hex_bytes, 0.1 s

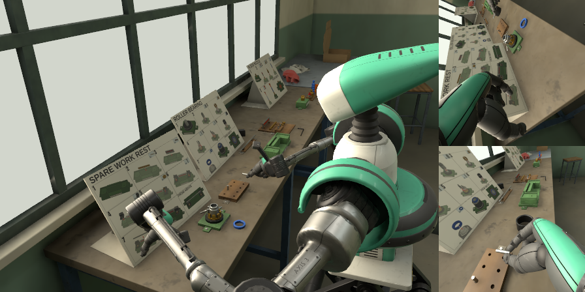R 95 709 1256, -62 70 34, 44 -5 90, 0, tips 16 39 124, 16 57 125, 6 44 69, -10 41 60, -22 40 55. L -196 635 773, -40 91 12, -41 -6 -91, 39, tips 15 -10 125, 15 -83 126, 6 -44 74, -10 -40 66, -22 -39 59. Base. Camera 782, -1 42 91, 100 3 0

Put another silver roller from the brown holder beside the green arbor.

86D7F779B8197E879BFFF800800800800800800800800800800800800800800800800800800800800800990800800800800800800800800800800800800800800800800800800
